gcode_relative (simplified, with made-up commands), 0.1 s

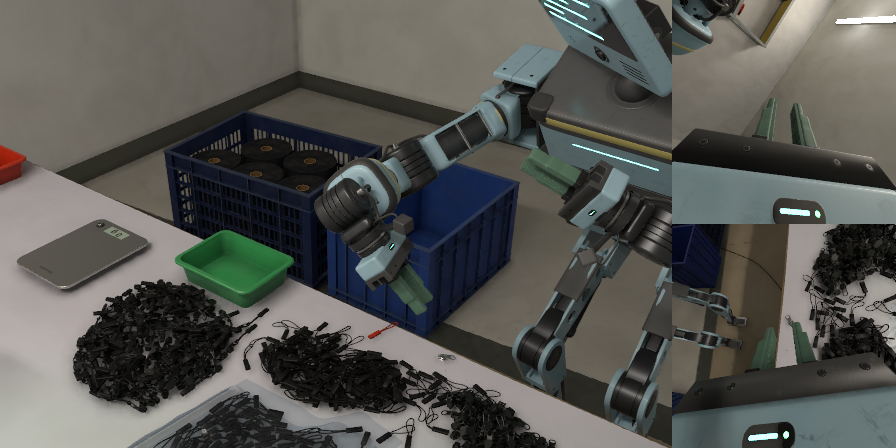R 646 -96 102, -23 64 -73, 94 34 0, 24. L 570 36 374, 32 -85 41, 36 51 78, 21. Camera 1502 514 865, -63 -59 -51, -68 73 -1

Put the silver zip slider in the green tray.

T1 G91 G1 X0.1 Y7.9 Z-13.4 A-0.5 B-0.1 C0.8 S24.1
T2 G91 G1 X-3.1 Y-4.6 Z-5.8 A3.4 B-5.2 C0.8 S20.8
